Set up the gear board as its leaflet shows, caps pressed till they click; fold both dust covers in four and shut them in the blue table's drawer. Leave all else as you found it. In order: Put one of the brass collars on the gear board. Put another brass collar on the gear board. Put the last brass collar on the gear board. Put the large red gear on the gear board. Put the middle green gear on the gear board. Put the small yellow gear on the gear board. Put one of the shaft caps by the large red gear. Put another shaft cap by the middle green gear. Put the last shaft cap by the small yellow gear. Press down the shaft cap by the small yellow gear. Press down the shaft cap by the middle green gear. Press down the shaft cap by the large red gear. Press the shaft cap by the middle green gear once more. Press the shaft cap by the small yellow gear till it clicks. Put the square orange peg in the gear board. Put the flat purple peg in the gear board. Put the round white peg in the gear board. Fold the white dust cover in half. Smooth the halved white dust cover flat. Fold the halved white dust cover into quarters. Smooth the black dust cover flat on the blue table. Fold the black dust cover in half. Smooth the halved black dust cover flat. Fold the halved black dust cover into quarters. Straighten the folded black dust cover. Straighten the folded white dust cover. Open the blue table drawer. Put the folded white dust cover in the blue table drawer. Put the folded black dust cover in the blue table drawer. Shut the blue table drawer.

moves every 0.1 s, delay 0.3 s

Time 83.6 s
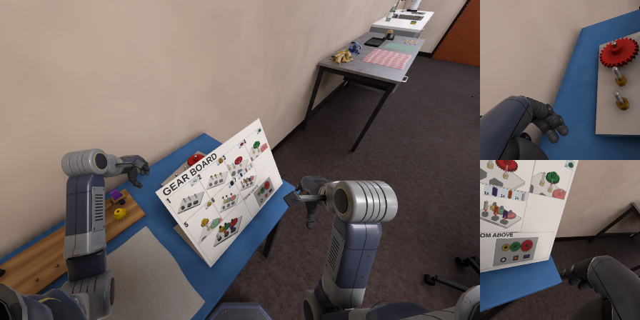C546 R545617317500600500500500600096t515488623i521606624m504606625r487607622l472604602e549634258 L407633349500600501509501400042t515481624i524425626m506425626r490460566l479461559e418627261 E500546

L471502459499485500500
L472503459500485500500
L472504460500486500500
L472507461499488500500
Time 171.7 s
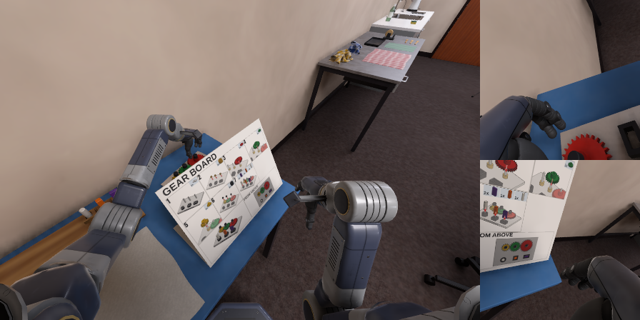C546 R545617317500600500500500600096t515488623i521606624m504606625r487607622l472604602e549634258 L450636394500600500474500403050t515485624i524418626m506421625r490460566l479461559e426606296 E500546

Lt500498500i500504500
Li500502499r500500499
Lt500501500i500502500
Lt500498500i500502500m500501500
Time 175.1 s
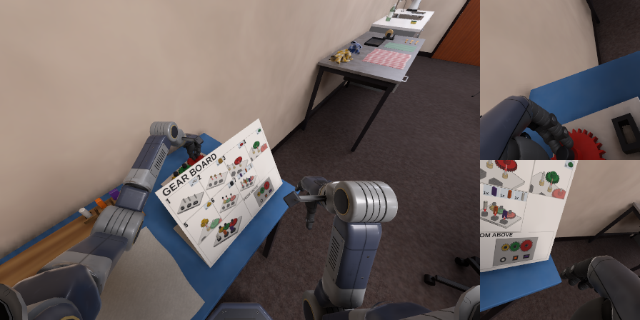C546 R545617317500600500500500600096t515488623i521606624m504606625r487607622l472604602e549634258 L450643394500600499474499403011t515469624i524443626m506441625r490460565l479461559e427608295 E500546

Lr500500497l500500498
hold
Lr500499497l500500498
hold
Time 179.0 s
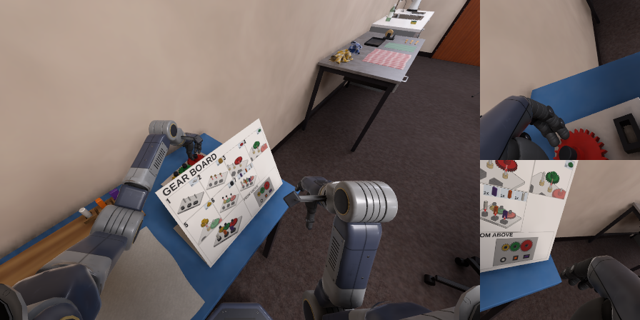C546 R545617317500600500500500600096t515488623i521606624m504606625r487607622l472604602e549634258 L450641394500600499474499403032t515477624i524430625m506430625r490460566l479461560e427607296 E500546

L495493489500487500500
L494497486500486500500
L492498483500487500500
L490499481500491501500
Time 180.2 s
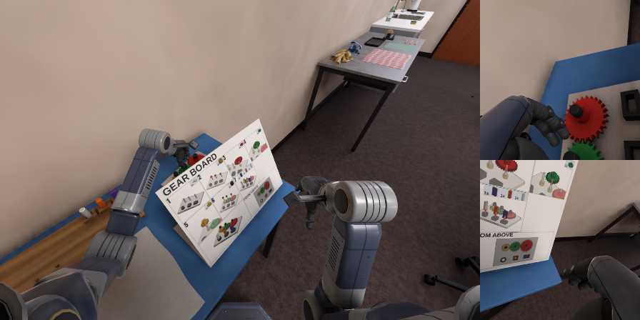C546 R545617317500600500500500600096t515488623i521606624m504606625r487607622l472604602e549634258 L441639379499600501500501400032t515477624i524430625m506430625r490460566l479461560e423618283 E500546

hold
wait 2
L500502500
L500505500500500499500
L500506499
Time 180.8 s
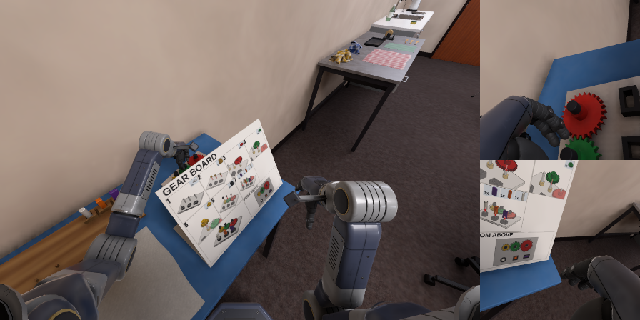C546 R545617317500600500500500600096t515488623i521606624m504606625r487607622l472604602e549634258 L441640379499600500500500400032t515477624i524430625m506430625r490460566l479461560e424618283 E500546

L500506499
hold
hold
L500499499
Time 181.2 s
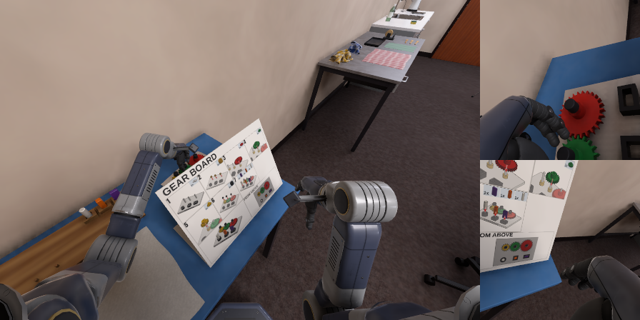C546 R545617317500600500500500600096t515488623i521606624m504606625r487607622l472604602e549634258 L441643379500600500500500400032t515477624i524430625m506430625r490460566l479461560e424619282 E500546

hold
Lt500496500i500504500m500503500
Lt500495500i500505500m500504500
Lt500495500i500505500m500504500
Lt500496500i500505500m500504500
Lt500496500i500505500m500504500
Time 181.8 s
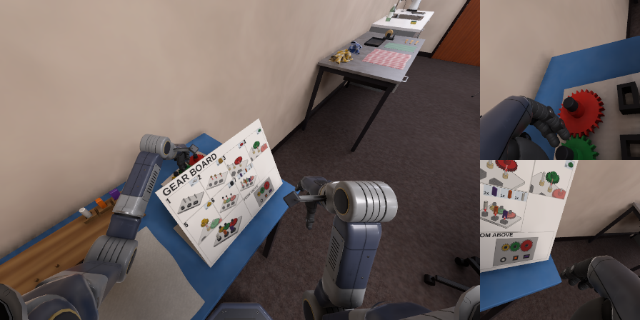C546 R545617317500600500500500600096t515488623i521606624m504606625r487607622l472604602e549634258 L441643380500600500500500400026t515474624i524433625m506433625r490460566l479461560e424619282 E500546

Lt500496500i500505500m500504500
Lt500496500i500505500m500504500
Lt500501500i500505500m500504500
Li500506500m500504500
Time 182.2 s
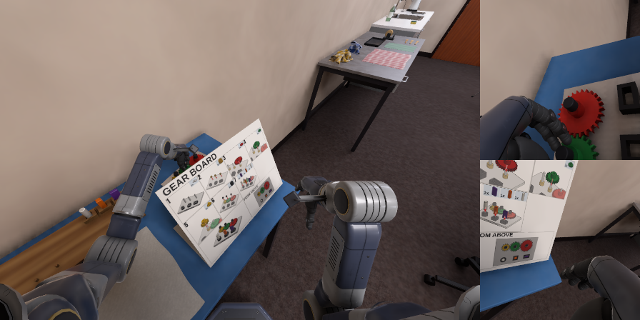C546 R545617317500600500500500600096t515488623i521606624m504606625r487607622l472604602e549634258 L441643379500600500500500400016t515469625i524439625m506438625r490460566l479461560e424619282 E500546

Lt500495498i499502499m500501499
Lt501489497i499504498m500503498r500500498l500500498
Lt501484496i498506497m500505497r500500497l501500497
Lr500500497
Lm500506497r500500497l501499497
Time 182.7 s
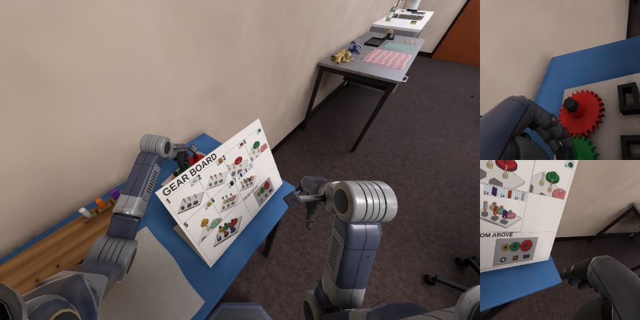C546 R545617317500600500500500600096t515488623i521606624m504606625r487607622l472604602e549634258 L441643379500600500500500400012t515469624i524443626m506440625r490460566l479461560e424619282 E500546

Lr500500497
Lr500500497l500500498
Lm499506498r500500497l500500498
hold
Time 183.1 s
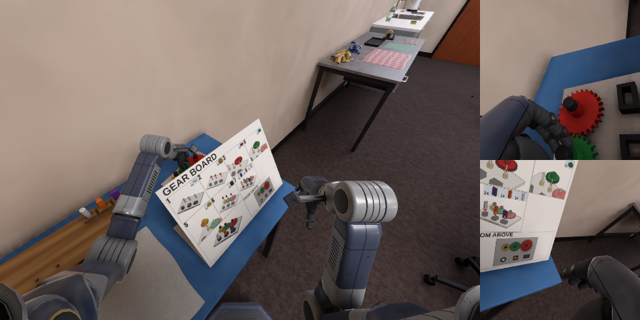C546 R545617317500600500500500600096t515488623i521606624m504606625r487607622l472604602e549634258 L441643379500600500500500400010t515467624i524443625m506441625r490460561l479460556e424619282 E500546

L500498499r500499498l500499498
L500496499
L500495499
L500495500r499499499l500499499
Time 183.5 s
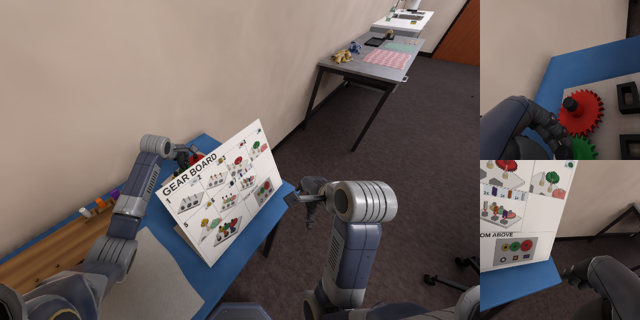C546 R545617317500600500500500600096t515488623i521606624m504606625r487607622l472604602e549634258 L441643379500600500500500400010t515467624i524443625m506441625r490459558l479460553e424619282 E500546

hold
L500495499
Lr500499499l500500499
hold
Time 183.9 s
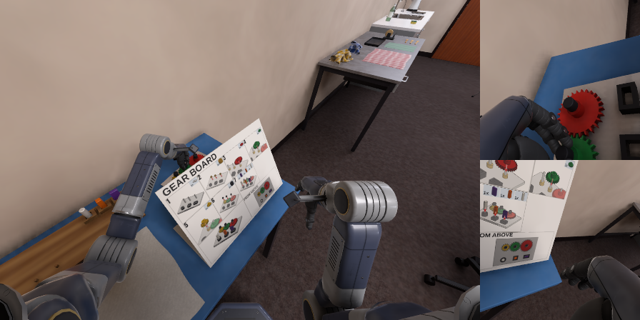C546 R545617317500600500500500600096t515488623i521606624m504606625r487607622l472604602e549634258 L441643379500600500500500400011t515467624i524443625m506441625r490458557l478458552e424619282 E500546

Lt501490497i499505498m500505498
Lt500496499i500502499m500502499
Lt500501500i500499500m500499500r500501501l500500501
Lt500502500i500498500m500498500
Lt500502500i500497500m500496500
L501501499499500500500t500503500i500496500m500495500
Lt500507500i500490500m500492500r500501503l501502502
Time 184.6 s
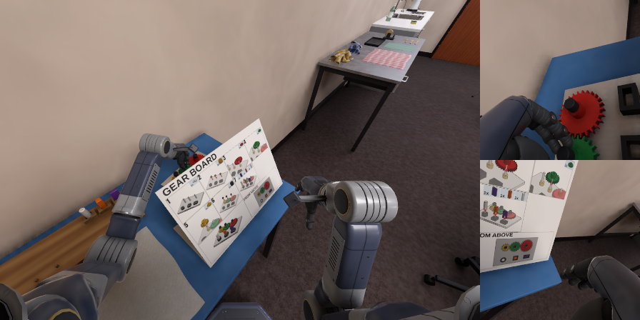C546 R545617317500600500500500600096t515488623i521606624m504606625r487607622l472604602e549634258 L441641380500600501500501400014t515470625i524441626m506440625r490458556l478458551e424619282 E500546

Lr500501506l501501502
Lt500503500l501502505
Lr500501503
Lm501500500r500500502l500500503
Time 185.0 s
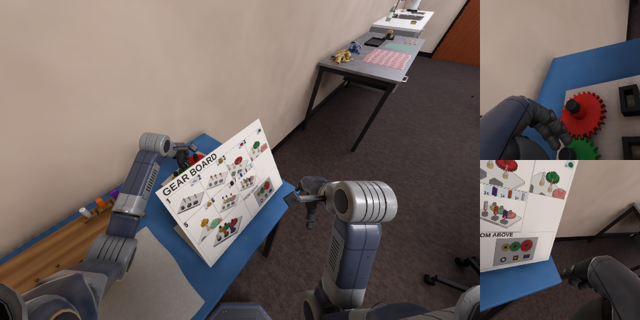C546 R545617317500600500500500600096t515488623i521606624m504606625r487607622l472604602e549634258 L441641380500600500500500400027t515475625i524434625m506432625r490459559l478460553e424618283 E500546

Lr500500502l500500502
Lr500500502
Lr500500502l500500502
Ll501500501
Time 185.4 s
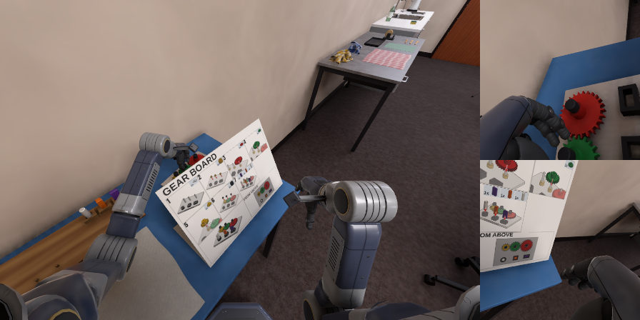C546 R545617317500600500500500600096t515488623i521606624m504606625r487607622l472604602e549634258 L441642380500600500500500400031t515476625i524430625m507430625r490460565l478461558e424618283 E500546

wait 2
L500496499
L500492498
L497488493500497500500
L494487488500494500500
L491491483500494500500
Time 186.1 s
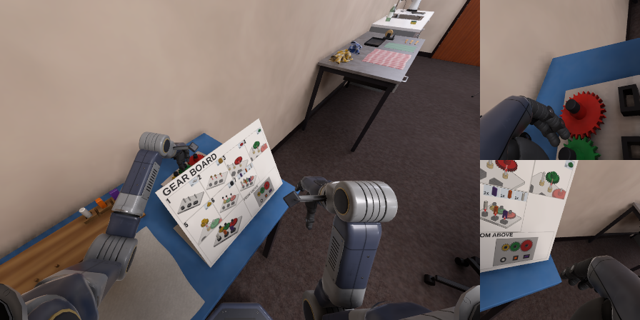C546 R545617317500600500500500600096t515488623i521606624m504606625r487607622l472604602e549634258 L441640379500600500500500400031t515476625i524430625m507430625r490460566l479461559e424618283 E500546

L488496480500495501500
L489501480
L490505482
L495507489
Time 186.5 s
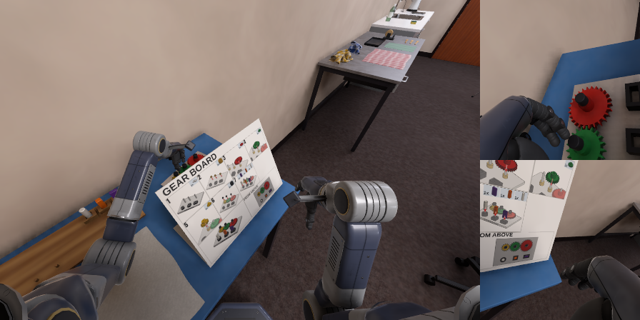C546 R545617317500600500500500600096t515488623i521606624m504606625r487607622l472604602e549634258 L437637373500600500509500400031t515476625i524430625m507430625r490460566l479461559e423621279 E500546

L499507496
L500504499
hold
hold
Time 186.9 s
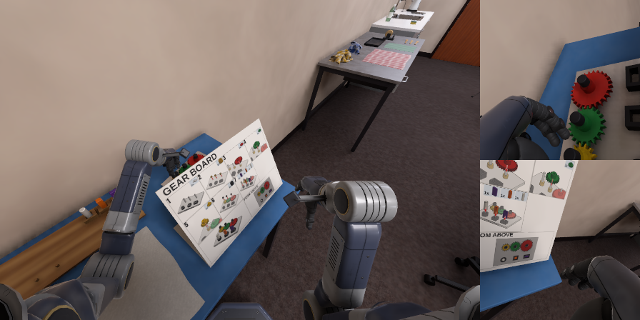C546 R545617317500600500500500600096t515488623i521606624m504606625r487607622l472604602e549634258 L434639368500600500509500400031t515476625i524430625m507430625r490460566l479461559e424624274 E500546

L501502499
L501505499
L501507499
L500506499
L500503499
